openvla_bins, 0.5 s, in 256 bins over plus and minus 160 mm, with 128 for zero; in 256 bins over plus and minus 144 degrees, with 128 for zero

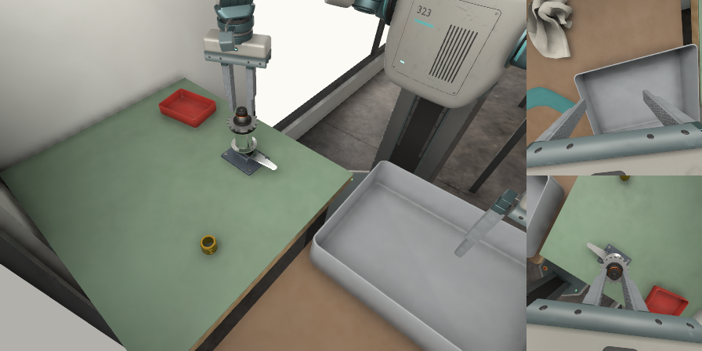R -51 -162 722, 1 66 75, -96 -20 18, 34. L 361 152 446, 1 66 76, -67 -56 49, 128. Base. Camera 1459, -1 -66 -75

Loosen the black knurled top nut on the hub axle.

127 128 128 128 138 140 67 128 128 128 128 128 128 255 128 128 128
